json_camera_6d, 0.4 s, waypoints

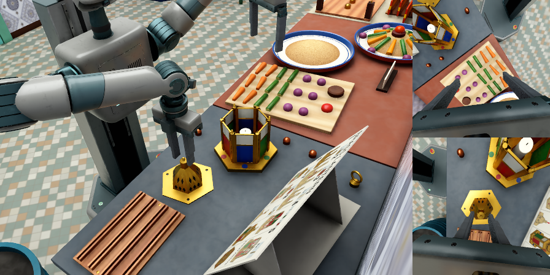R -65 55 984, 8 74 67, 81 35 -48, 42. L 199 -326 1159, 8 74 67, -48 -56 67, 128. Base. Camera 794, -8 -74 -67
{"right": {"position": [-0.065, 0.055, 0.984], "rotation": [0.587, -0.578, 0.567, 0.806, 0.352, -0.476], "gripper": 0.042}, "left": {"position": [0.199, -0.326, 1.159], "rotation": [-0.873, 0.377, -0.309, -0.481, -0.563, 0.672], "gripper": 0.128}, "base": [0.000, 0.000, 0.000]}

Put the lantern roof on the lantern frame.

{"right": {"position": [-0.063, 0.069, 0.997], "rotation": [0.586, -0.578, 0.568, 0.807, 0.352, -0.475], "gripper": 0.042}, "left": {"position": [0.199, -0.326, 1.159], "rotation": [-0.873, 0.377, -0.309, -0.481, -0.564, 0.671], "gripper": 0.128}, "base": [0.000, 0.000, 0.000]}
